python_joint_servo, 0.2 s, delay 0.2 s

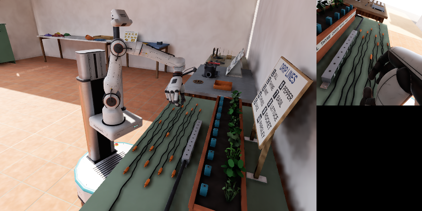R joints -50 4 106 -72 103 111, 482 242 900, 31 4 -95, 20 -98 2, 9, tips 24 44 155, 25 89 157, 9 62 106, -14 57 94, -30 56 85. Torso joints 306. Base. Camera 1108 -687 1420, -60 68 -43, 74 67 3
arm.servo_j([-0.877, 0.075, 1.852, -1.255, 1.800, 1.944])
arm.gripper.move(0.009)
arm.move_thumb(0.024, 0.044, 0.155)
arm.move_index(0.025, 0.089, 0.157)
arm.move_middle(0.009, 0.062, 0.106)
arm.move_ring(-0.014, 0.057, 0.094)
arm.move_little(-0.030, 0.056, 0.085)
torso.move(0.306)
base.move(0.000, 0.000, 0.000)

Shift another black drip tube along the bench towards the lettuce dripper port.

arm.servo_j([-1.036, 0.041, 1.882, -1.200, 1.593, 1.829])
arm.move_thumb(0.024, 0.045, 0.155)
arm.move_index(0.025, 0.088, 0.156)
